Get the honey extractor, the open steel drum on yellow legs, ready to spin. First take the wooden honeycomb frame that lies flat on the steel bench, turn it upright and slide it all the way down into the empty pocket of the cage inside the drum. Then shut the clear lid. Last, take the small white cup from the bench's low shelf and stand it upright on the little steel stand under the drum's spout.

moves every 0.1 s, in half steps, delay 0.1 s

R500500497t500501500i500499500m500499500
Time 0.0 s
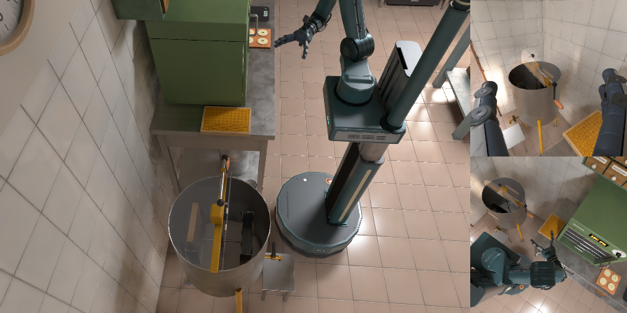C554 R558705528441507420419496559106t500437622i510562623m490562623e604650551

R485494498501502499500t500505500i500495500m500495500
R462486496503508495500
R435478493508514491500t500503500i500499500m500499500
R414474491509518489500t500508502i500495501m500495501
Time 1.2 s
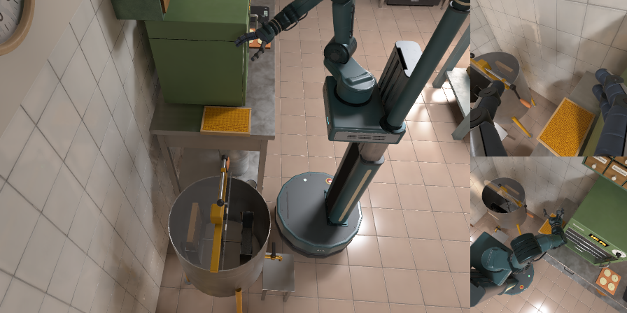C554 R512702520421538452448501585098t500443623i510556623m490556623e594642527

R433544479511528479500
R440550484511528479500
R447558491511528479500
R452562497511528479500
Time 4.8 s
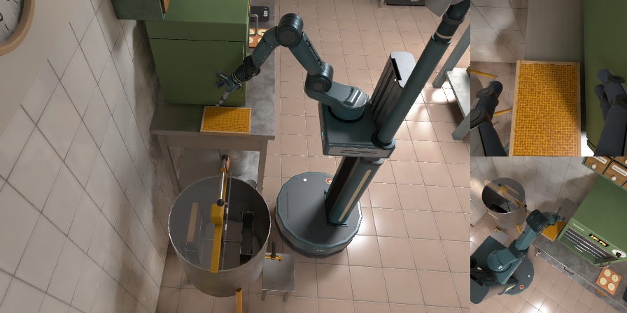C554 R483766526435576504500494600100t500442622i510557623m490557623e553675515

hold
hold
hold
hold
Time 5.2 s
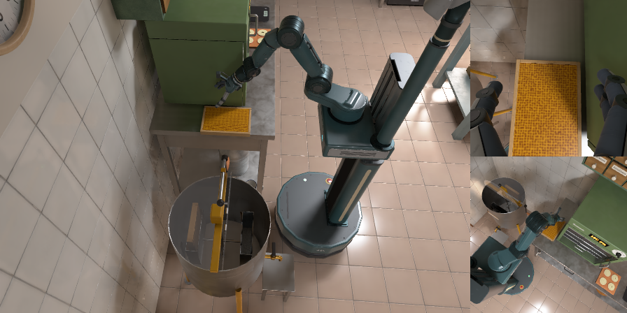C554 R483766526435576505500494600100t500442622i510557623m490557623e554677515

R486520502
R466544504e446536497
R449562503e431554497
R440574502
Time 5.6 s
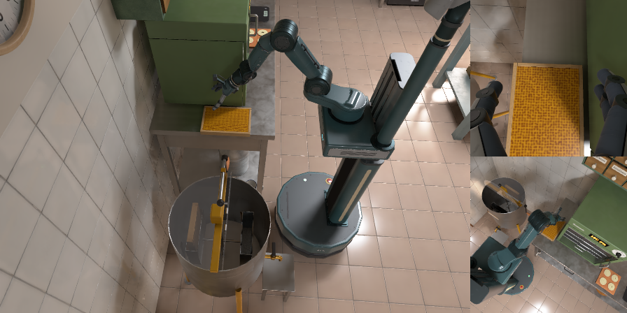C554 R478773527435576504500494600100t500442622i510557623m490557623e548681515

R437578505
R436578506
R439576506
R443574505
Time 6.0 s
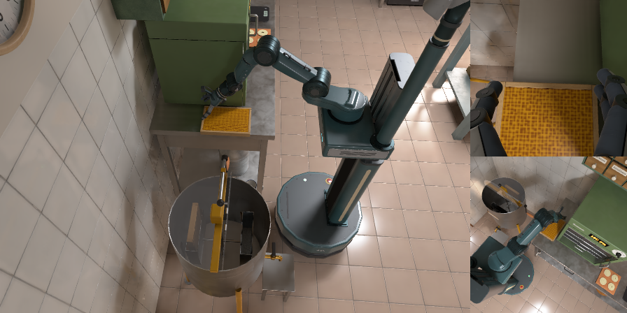C554 R464790527435576504500494600100t500442622i510557623m490557623e534697516

R454566503
R470556502
R490546501
R509540498499498501500
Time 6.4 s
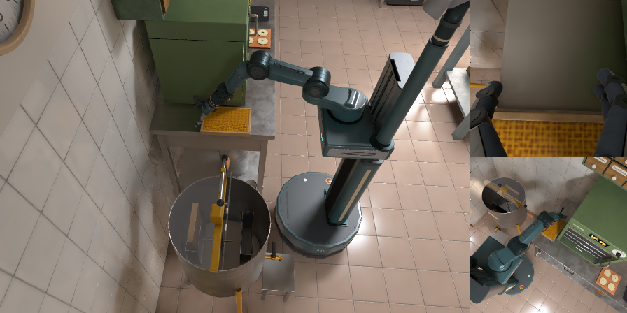C554 R455804528435576504500494600100t500442622i510557623m490557623e528715516

R525522492499496501500
R539506487500494500500
R552500483500490500500
R559500480500488500500
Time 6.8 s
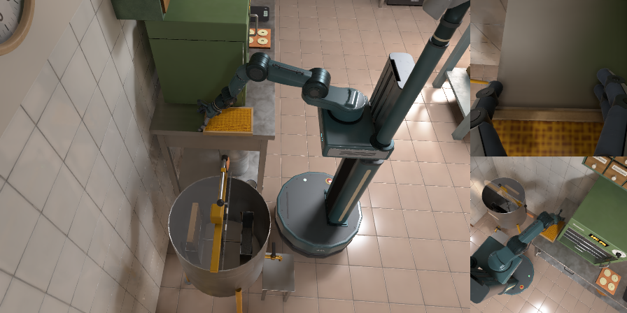C554 R460808526435576502497495600100t500442622i510557623m490557623e528717516

R565500477500486500500
R569500476500484500500
R571500477500484500500
R572500482500484500500m500499499
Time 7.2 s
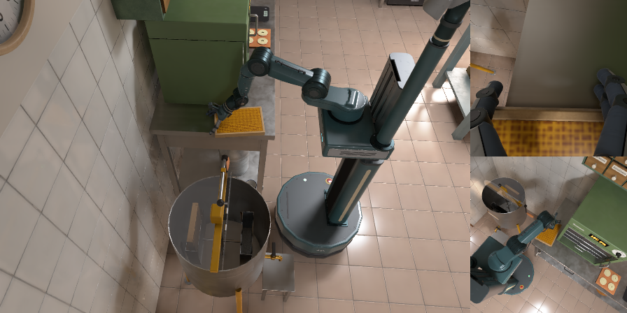C554 R474808521434575495486495599100t500442622i510557623m490557623e529711517

R573500483500484500500
R573500483500484500500
R573500486500484500500m500501500
R572500487500484500500
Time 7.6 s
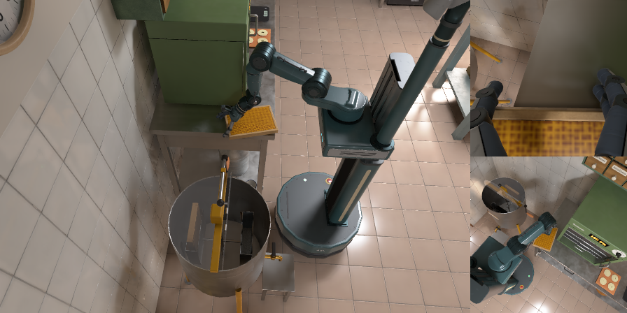C554 R489808517435575488475494597099t500443622i510557623m490556623e531708521

R566500490499484499500
R557500492499486499500m500501500
R550500496500490500500
R540500497500492500500
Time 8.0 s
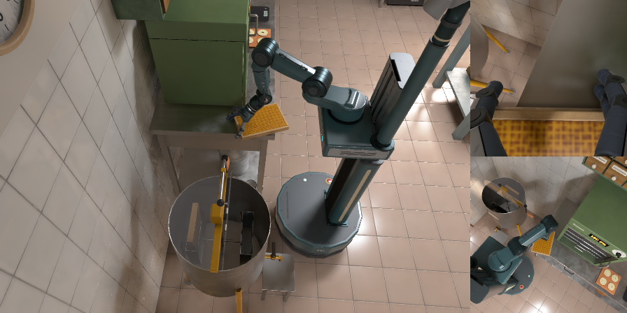C554 R501808515437576481466495594100t500443622i510557623m490557623e534708526

R524500497
hold
Rt500499500
hold
R501496501t500504501i500496500m500495501
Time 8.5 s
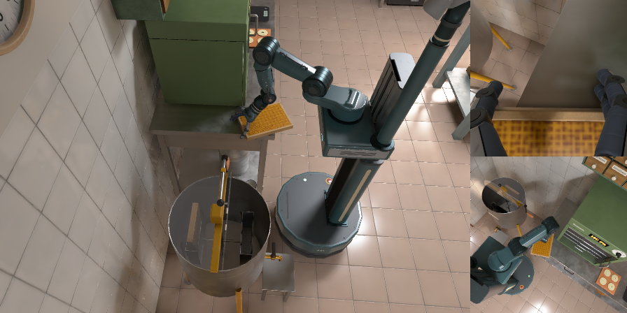C554 R505808514438576480463495593100t500442622i510557623m490557623e535708529

R497474500t500512500i500489499m500487500
R499452501500498503500t500512500i500489500
R518450514499492514500t500509500i500489500m500489500
R539460532497490527500t500505500i500488500m500488500
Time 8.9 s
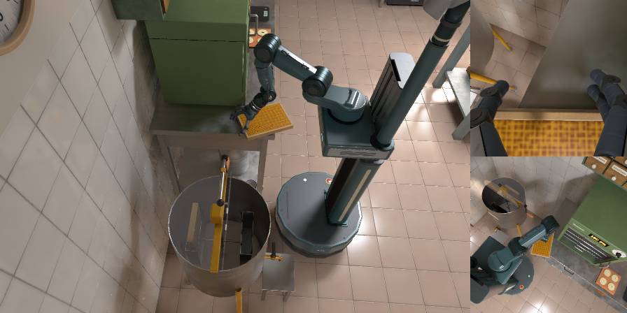C554 R505803514438575479463494593082t500451623i510548623m490547623e537703528

R554474543498488534500t500504500i500488500m500488500
R561484548501486534500t500505500i500490500m500495500
R564488545501486534500t500507500i500495500m500495500e569548605
R567488542501486534500t500508500i500497500e579550598
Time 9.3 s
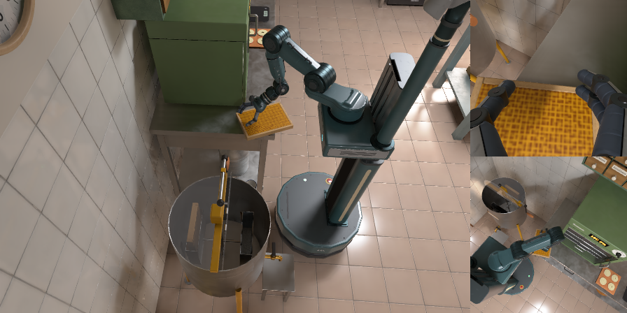C554 R515796522425560473457486589064t500457623i510535623m490536623e548706547

R570490540504486534500t500502500i500496500m500495500
R570490540506486534500t500514498i500486498m500486498
R569492538508486533500t500503500i500500499m500499500
R569494535508484530500t500509498i500496499m500495499
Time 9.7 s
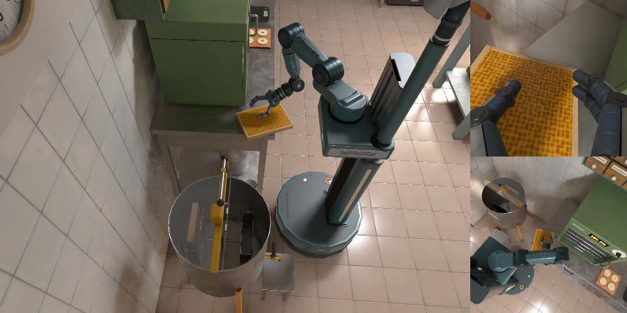C554 R529794531415540467454471584051t500464622i510529623m490530623e567717567

R567496534509484532500t500497500i500507501m500506501
R566496532511486530500
R562498531511486530500
R559500528514484531500
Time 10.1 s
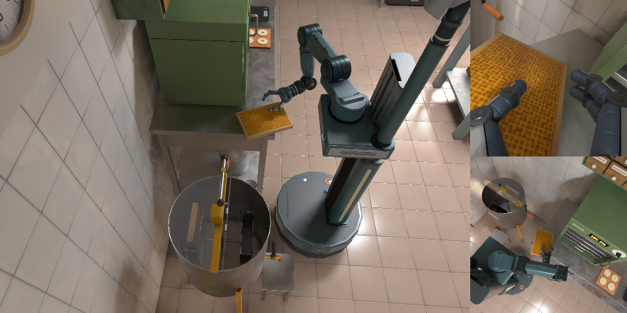C554 R544792539411522460454454576048t500468622i510531623m490530623e589725578

R558502526515484529500
R554504525515484529500
R548506521517484528500
R544508520517484525500
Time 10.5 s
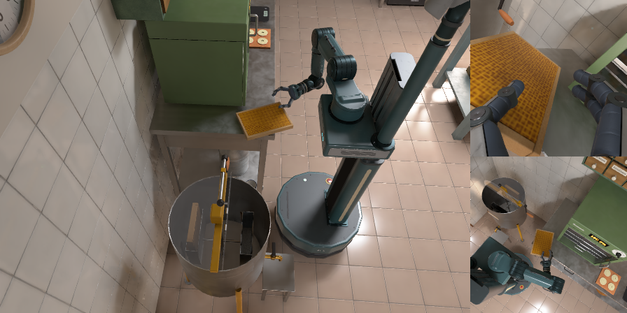C554 R557793545413507451458437565051t500466622i510533623m490532623e605732581

R540510518517484525500
R535512515518482527500
R529514512520482525500
R525516510518482524500
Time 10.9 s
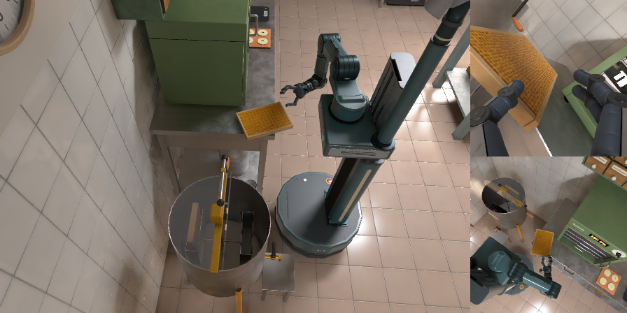C554 R566795549420497441465421551051t500466622i510533623m490532623e612739580

R519518507518482524500
R514520507520482522500
R508522503520480522500
R503524500521478521500
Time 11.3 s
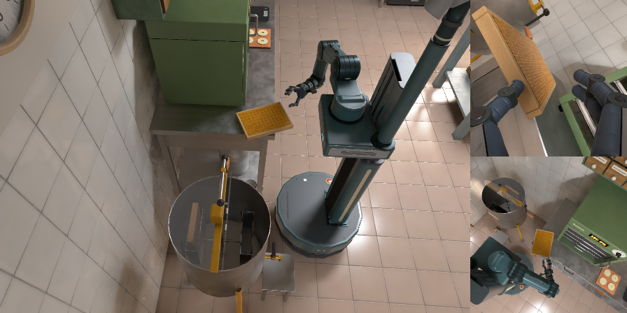C554 R571798552429493429474410534051t500466622i510533623m490532623e612746578

R496526498520480520500
R490528495520480520500
R486530493520478520500
R483530493520480517500
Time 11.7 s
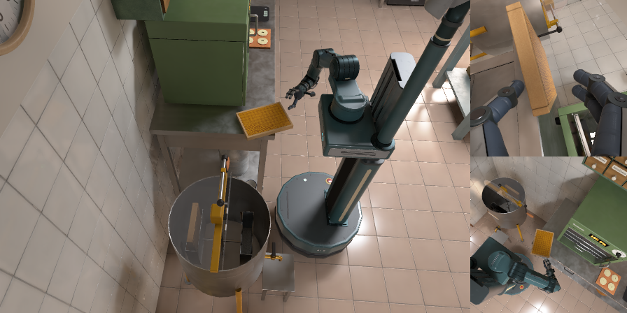C554 R571804551443495418485402516051t500466622i510533623m490532623e607755573

R483524493516484512500
R489516494511488509500
R495508497
R497502497
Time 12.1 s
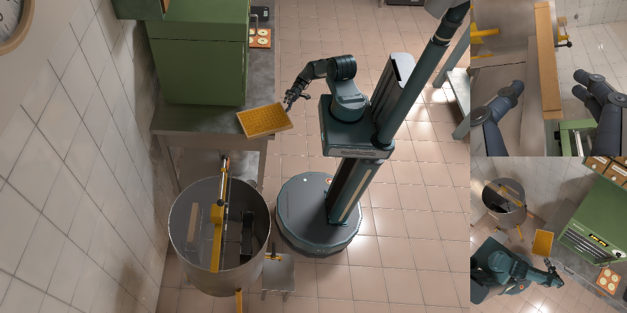C554 R568810550454499411494400504051t500466622i510533623m490532623e602765565

hold
hold
hold
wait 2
R499500496
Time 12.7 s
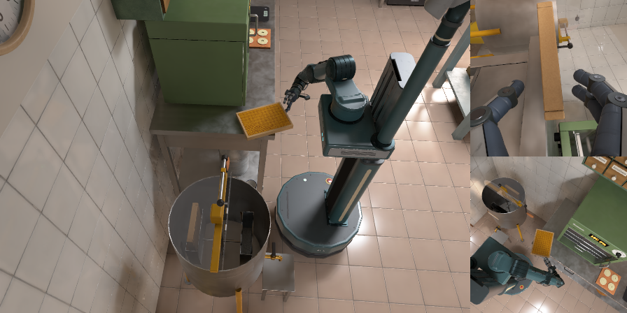C554 R568810550455499411495400503051t500466622i510533623m490532623e602767563

hold
hold
hold
R490498480t500505500i500495500m500495500
R480498459
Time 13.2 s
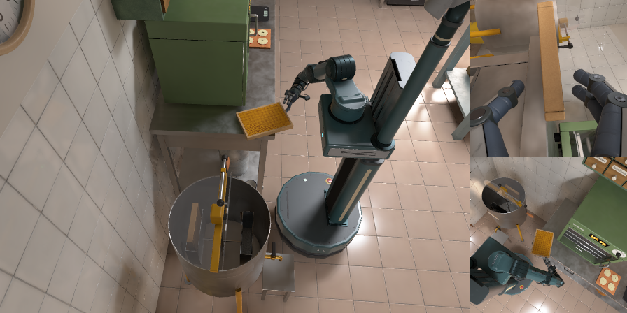C554 R568810550455499411495400503051t500466622i510533623m490532623e602767563

R476496449503498500500t500505500i500495500m500495500e476454527
R476498449t500505500i500495500m500495500
R479496452t500505500i500495500m500495500
R481498461t500505500i500495500m500494500
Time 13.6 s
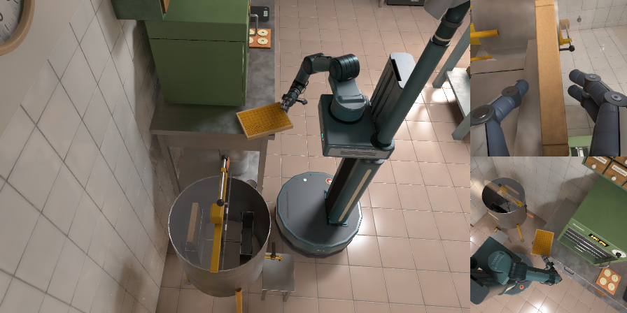C554 R563810540455500411495400502041t500472622i510527623m490527623e597757569

R487500477t500505500i500494500m500494500
Rt500505500i500494500m500494500
Rt500505500i500494500m500494500
R501498499t500505500i500494500m500494500
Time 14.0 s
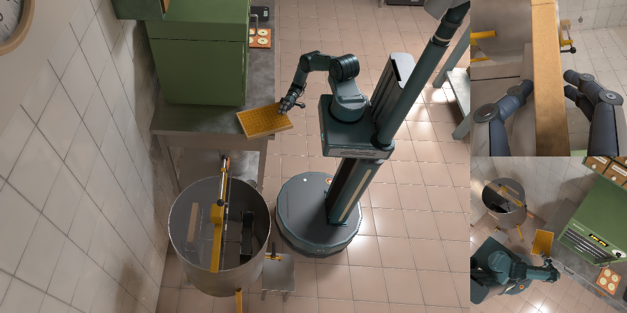C554 R560810535455500411495400502029t500478622i510521623m490520623e593755569

Rt500505500i500494499m500499499
Rt500505500i500494499
Rt500505500i500499499m500500499
Rt500504499i500495499m500495499
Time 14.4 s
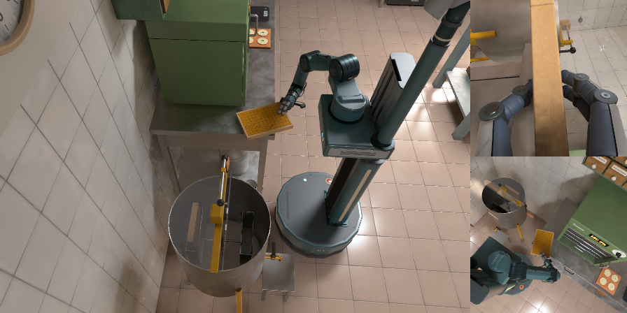C554 R560810535455500411495400502020t500483622i510517623m490519623e593755569

R500498500t500515493i500486495m500486496
R497482500503500492500t500524486i500478490m500478491
R495464497505500482500t500527484i500476489m500477490
R493446495509500474500t500529483i500478490
R490434495510500469500m500479491
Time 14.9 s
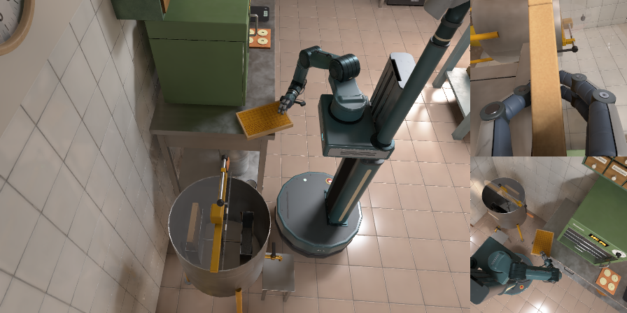C554 R560806535455505411488401500016t500484622i510514622m490515622e592748572

R490430495511500467500t500528484
R491432492512500465500
R488432492512500465500
R485434492511498467500
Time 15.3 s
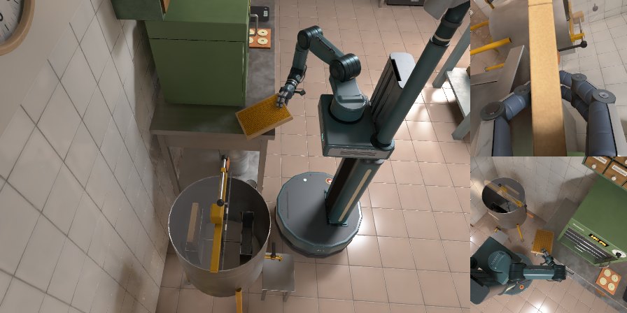C554 R558793534458524412464407492016t500484622i510514622m490515622e587723574

R483438493511498467500
R482440492511500467500
R482444492511502467500
R482446492511500467500
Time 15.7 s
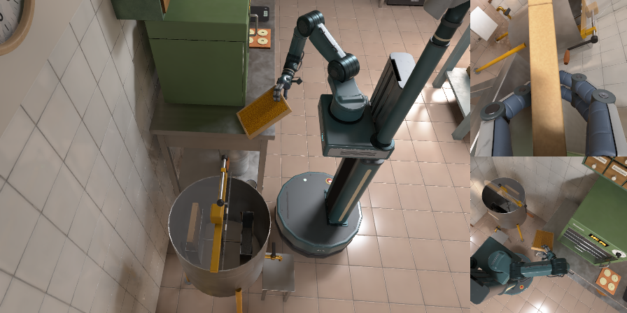C554 R554780533467541415442420484016t500484622i510514623m490515622e583702567

R482450492511500467500
R481454490512500465500
R479456492512500465500
R481460493511500467500
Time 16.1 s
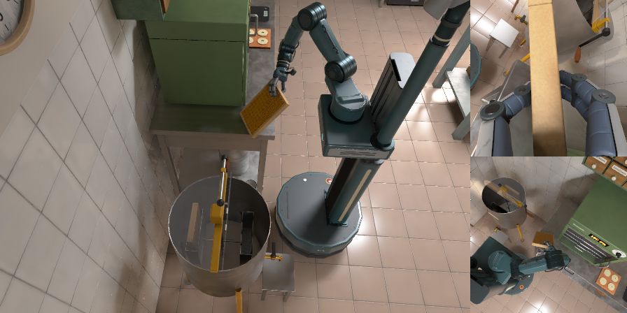C554 R550770531480556419424439477016t500484622i510514623m490515622e580688556

R483464493511500467500
R485468492512502465500
R485470492512502465500
R485468489511502467500
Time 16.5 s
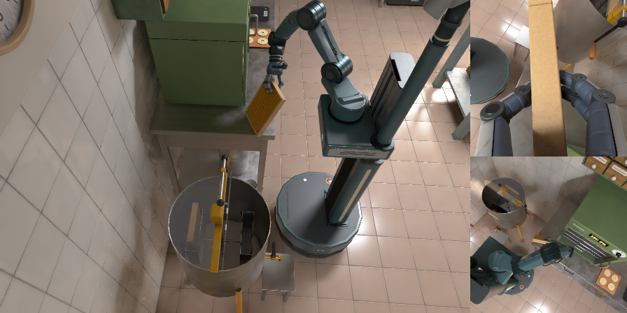C554 R546763530495566425411463473016t500484622i510514623m490515623e577682548

R490464485511506467500
R491460478509510468500
R493454471507514472500
R495452464506520476500
